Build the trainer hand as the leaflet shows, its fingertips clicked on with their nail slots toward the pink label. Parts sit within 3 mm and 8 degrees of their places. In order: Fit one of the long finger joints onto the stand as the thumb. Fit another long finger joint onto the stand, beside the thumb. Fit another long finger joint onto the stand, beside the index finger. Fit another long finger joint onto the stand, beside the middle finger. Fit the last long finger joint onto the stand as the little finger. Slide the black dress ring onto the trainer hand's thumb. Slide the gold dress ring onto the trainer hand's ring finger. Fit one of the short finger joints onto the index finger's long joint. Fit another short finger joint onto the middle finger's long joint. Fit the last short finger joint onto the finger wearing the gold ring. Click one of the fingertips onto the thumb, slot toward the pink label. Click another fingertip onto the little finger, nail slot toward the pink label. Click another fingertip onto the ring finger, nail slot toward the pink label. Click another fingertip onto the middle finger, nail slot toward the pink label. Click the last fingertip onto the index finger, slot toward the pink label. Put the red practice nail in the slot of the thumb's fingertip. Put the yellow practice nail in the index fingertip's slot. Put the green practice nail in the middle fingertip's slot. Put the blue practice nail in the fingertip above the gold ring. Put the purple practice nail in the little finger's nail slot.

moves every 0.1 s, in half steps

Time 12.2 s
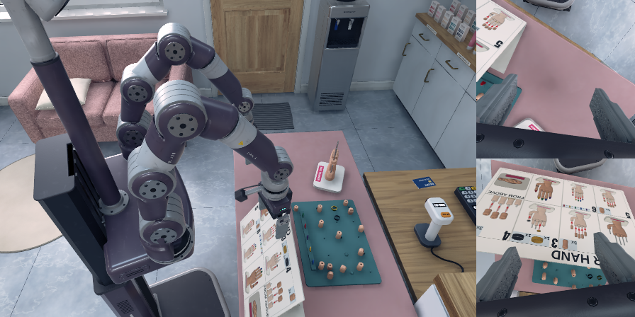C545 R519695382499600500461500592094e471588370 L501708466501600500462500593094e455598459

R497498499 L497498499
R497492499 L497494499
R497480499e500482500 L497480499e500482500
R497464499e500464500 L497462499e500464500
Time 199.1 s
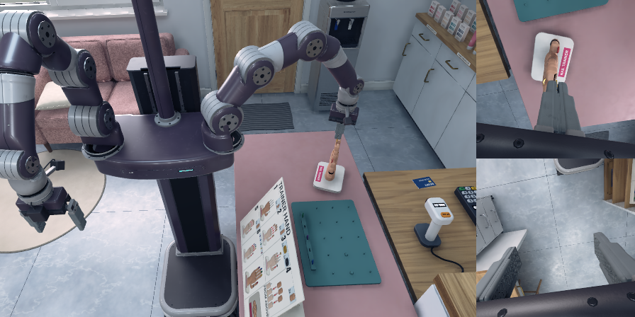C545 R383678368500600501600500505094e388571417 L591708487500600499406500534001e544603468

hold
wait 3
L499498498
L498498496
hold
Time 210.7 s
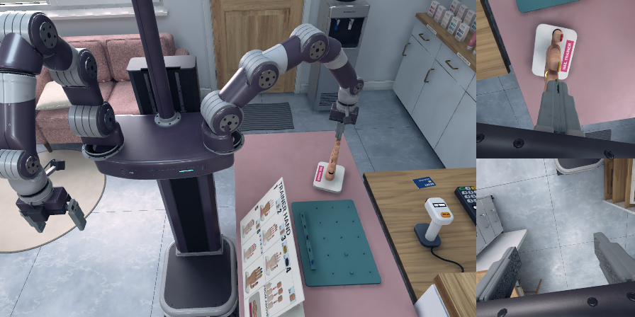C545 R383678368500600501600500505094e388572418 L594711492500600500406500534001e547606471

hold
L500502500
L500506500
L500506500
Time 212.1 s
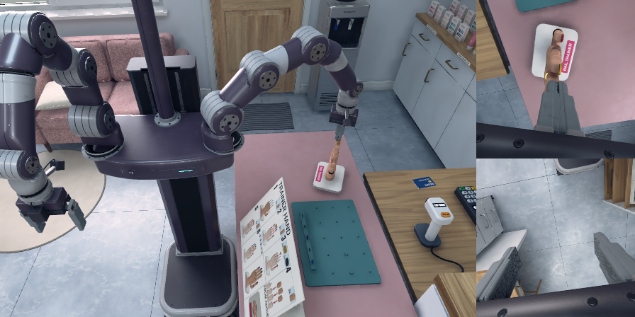C545 R383678368500600501600500505094e388572418 L594714492500600500406500534001e548608472

hold
hold
L497500499
L498502501500500500514
L498502501500500500513
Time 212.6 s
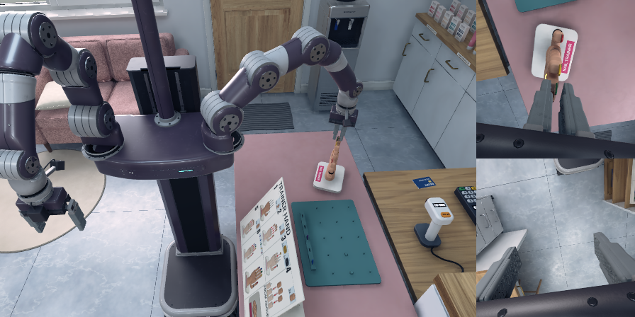C545 R383678368500600501600500505094e388572418 L594714492500600500406500534015e548608472

hold
hold
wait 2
L496476497
L497454495
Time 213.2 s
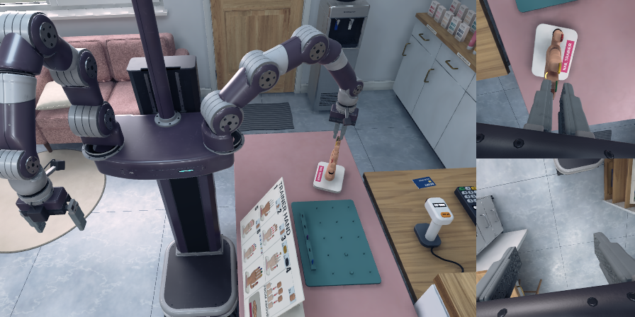C545 R383678368500600501600500505094e388572418 L594711492500600500406500534014e547607472

L492454479
L484466459500498500500
L475484430501496502500
L468500407501494502500
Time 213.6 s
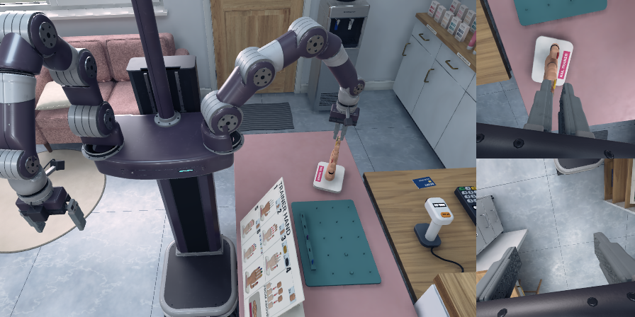C545 R383678369500600501600500505094e388572418 L590706481500600501405500532014e544599466

L464516393500492500500
L462530390500490500503
L461542392498488501500
L464550398498488501500
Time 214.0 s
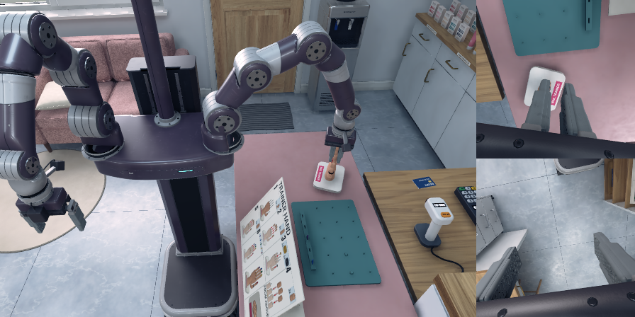C545 R383678368500600501600500505094e388572418 L582713457500600501403500525017e545597453

L465558399498488501500
L465564401498486501500
L466566403499486498500
L465566404499486498503
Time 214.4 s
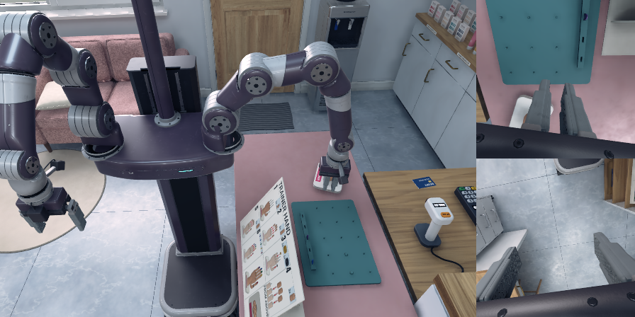C545 R383678368500600501600500505094e388572418 L576726438500600501401500516017e549604439

L464568402497486499500
L467566405497486499500
L467566405499488498500
Re500502500 L466566403499488498500e503560414
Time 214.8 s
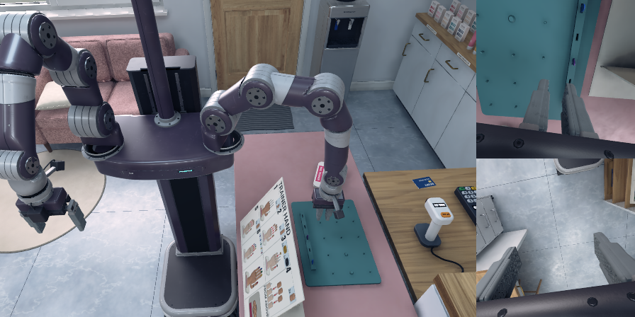C545 R383678368500600501600500505094e388572418 L568743414500600501400500505020e551616422

L465568401497488499500
L468566407497490499500
L471560418499492498500
L477552434499494498500
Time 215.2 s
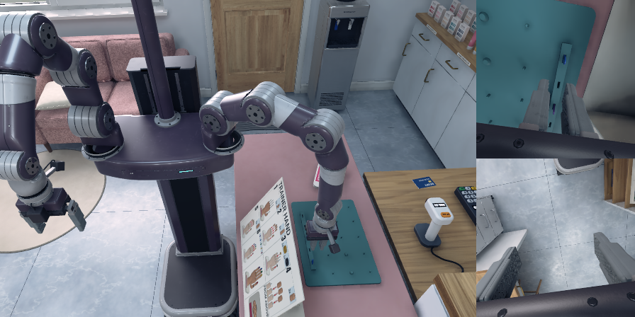C545 R383678368500600501600500505094e388572418 L562757394500600501400500498020e548630404

L484544459
L490534480
L495518494
hold
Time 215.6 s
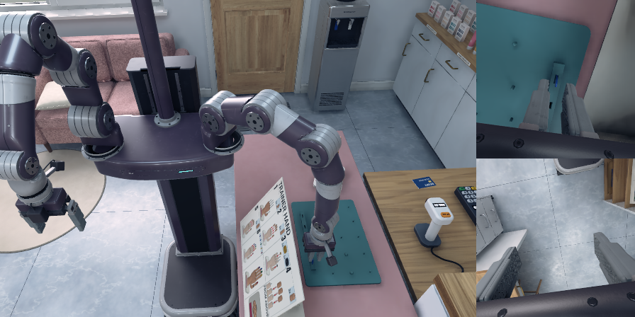C545 R383678368500600501600500505094e388572418 L560763390500600501400500497020e546638399

hold
hold
hold
L499500503
L500500504
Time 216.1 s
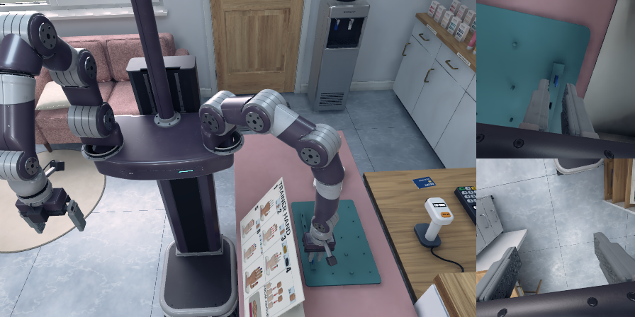C545 R383678368500600501600500505094e388572418 L560763390500600501400500497020e547638400

hold
hold
hold
L497508504
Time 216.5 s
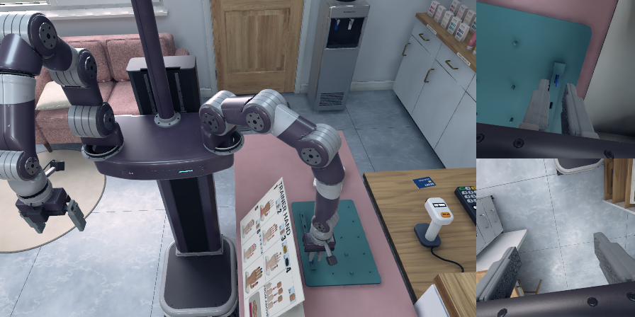C545 R383678368500600501600500505094e388572418 L561763390500600501400500497020e547638400

L495520504
L496524502
L498520501
hold
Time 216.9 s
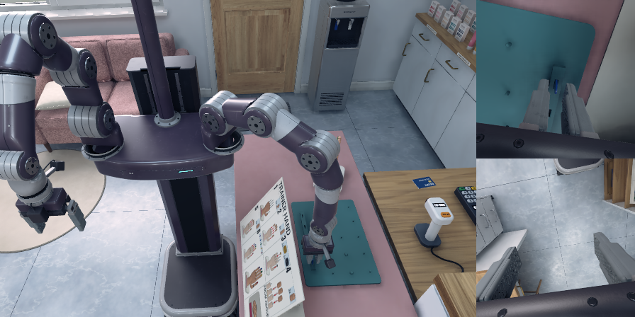C545 R383678368500600501600500505094e388572418 L560769391500600501400500497020e547643400

L498500501
hold
L499498503498500501480
L499498503
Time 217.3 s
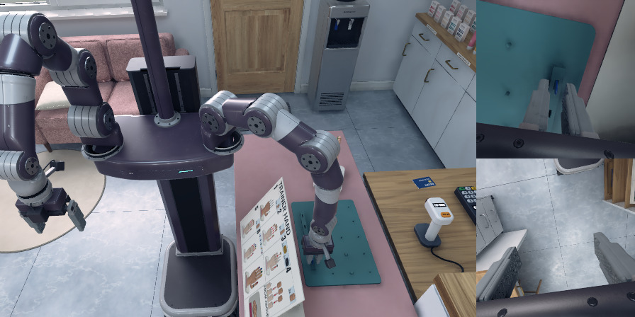C545 R383678368500600501600500505094e388572418 L560769391500600500400500497020e547643400

hold
hold
hold
hold
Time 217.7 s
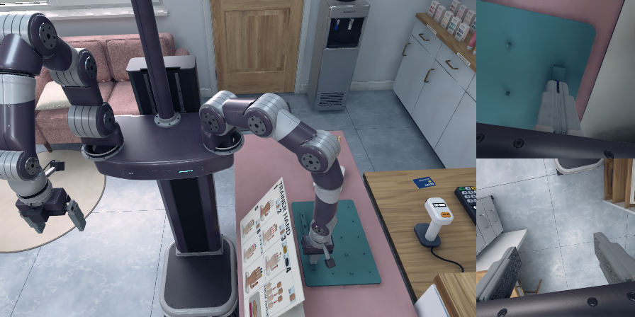C545 R383678368500600501600500505094e388572418 L560769391500600500400500497001e547643400

hold
hold
L499474503
L501450506
L507438528
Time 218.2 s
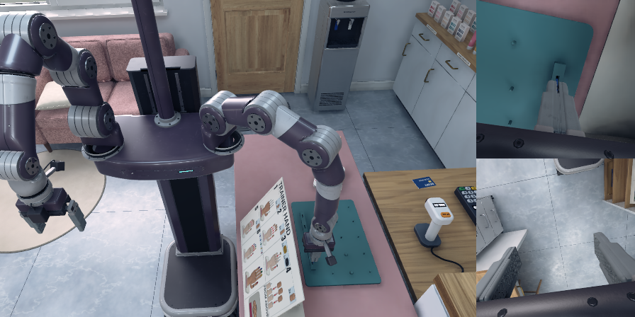C545 R383678368500600501600500505094e388572418 L561764391500600500400500497001e547638401

L512434552500502500500
L521428574500506500500
L526428590501508502500
L528428595501508502500
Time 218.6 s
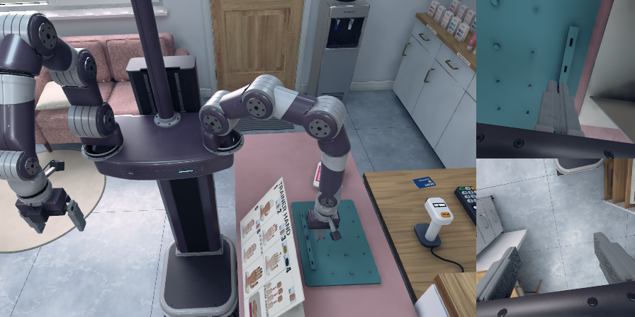C545 R383678368500600501600500505094e388572418 L565749406500600499400500501001e551623413

L527428596503510501500
L527428596502510499500
L528426595501512502500
L529426597501512502500
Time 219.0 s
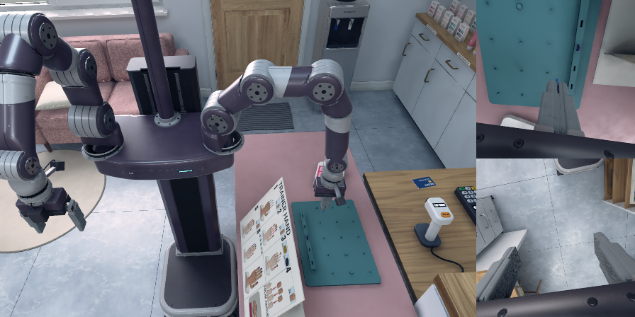C545 R383678368500600501600500505094e388572418 L572733426500600499400500509001e551609431

L529426597503512501500
L528428595503514501500
L528428595502514499500
L530432599500514500500
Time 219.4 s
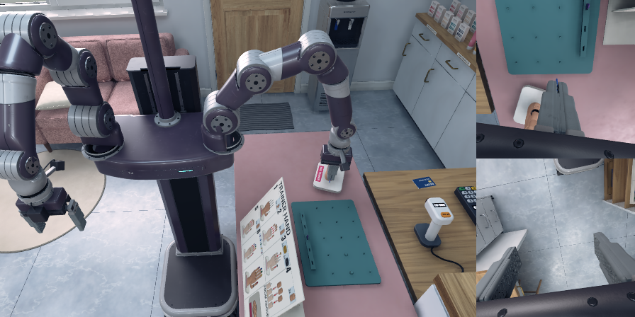C545 R383678368500600501600500505094e388572418 L579717447501600499402501518001e546598446

L531440601501512502500
L534448608503512501500
L534460612503512501500
L535474614503510501500
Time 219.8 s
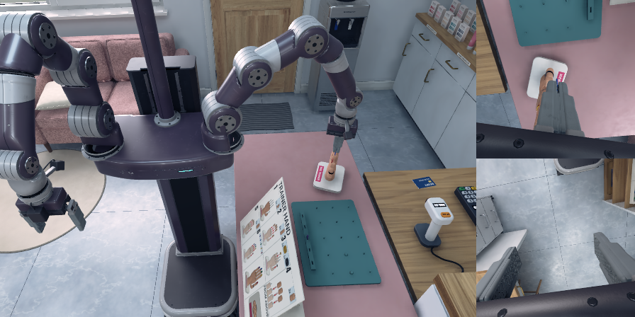C545 R383678368500600501600500505094e388572418 L587706471500600499404500527001e543595459

L534484612502510499500
L532492602502508499500
L528498589502506499500
L519500566
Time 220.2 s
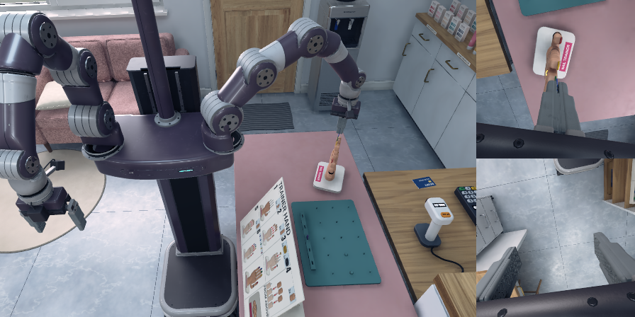C545 R383678368500600501600500505094e388572418 L593704491500600499405500533001e545602471

L511500541
L505500520
L500498504
hold
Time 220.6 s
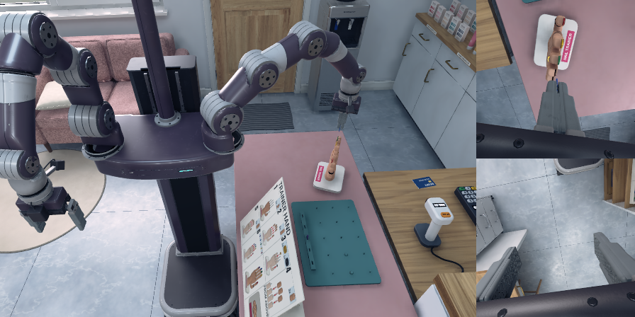C545 R383678368500600501600500505094e388572418 L596704499500600500406500533001e546605474

hold
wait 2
L499498498
L498498496
hold
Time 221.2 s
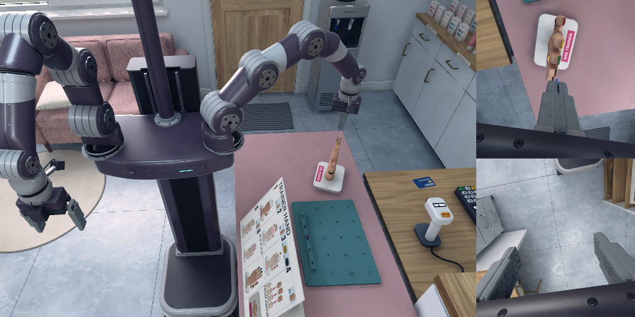C545 R383678368500600501600500505094e388572418 L596704498500600500406500533001e546605474

hold
hold
L498504496
L498510496500502500500
L496516497
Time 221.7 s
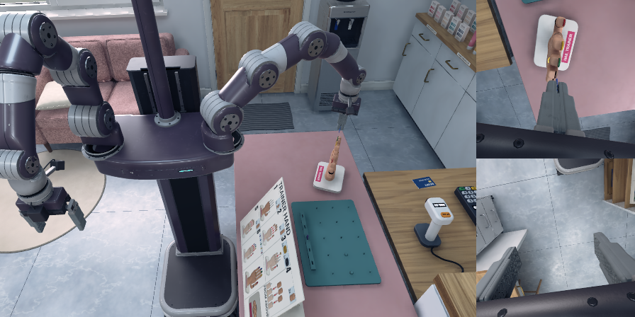C545 R383678368500600501600500505094e388572418 L596705498500600500406500534001e546606474

L496520497500500500500
L497520499
L497516499
L497514499
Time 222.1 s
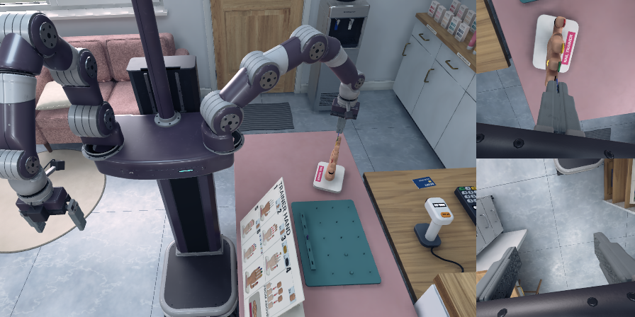C545 R383678368500600501600500505094e388572418 L596710498500600500406500534001e547608474

L497512499
L500510500
L502508499
L502506499
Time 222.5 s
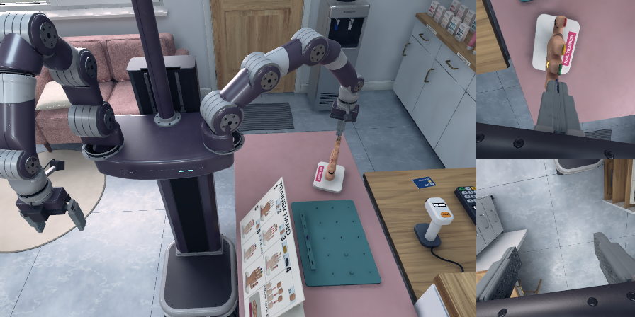C545 R383678368500600501600500505094e388572418 L596713498500600500406500534001e548610475

L500506500
L498504501
L497504499
hold
